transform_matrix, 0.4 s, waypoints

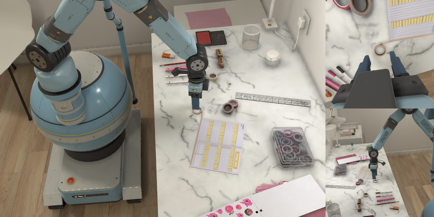R 330 580 58, 0 0 -100, 96 -28 0, 54. Camera 1386 479 1146, -69 -3 -73, 4 100 -8
matrix: 0.275 0.961 -0.002 0.330 0.961 -0.275 0.001 0.580 0.001 -0.002 -1.000 0.058; gripper: 0.054

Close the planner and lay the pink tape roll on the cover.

matrix: 0.275 0.961 -0.002 0.330 0.961 -0.275 -0.001 0.580 -0.002 -0.001 -1.000 0.014
